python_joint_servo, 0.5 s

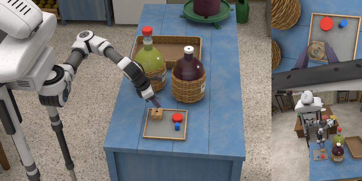R joints -88 94 82 134 107 84 -68, 652 162 963, 41 17 -90, 37 -93 -1, 41. Torso joints 631. Base. Camera 904 -1143 2167, -20 74 -65, 98 19 -7
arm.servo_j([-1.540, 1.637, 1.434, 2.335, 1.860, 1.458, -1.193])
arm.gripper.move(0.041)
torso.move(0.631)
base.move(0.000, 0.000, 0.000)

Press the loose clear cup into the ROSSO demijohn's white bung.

arm.servo_j([-1.529, 1.748, 1.232, 2.097, 1.645, 1.537, -1.040])
arm.gripper.move(0.034)
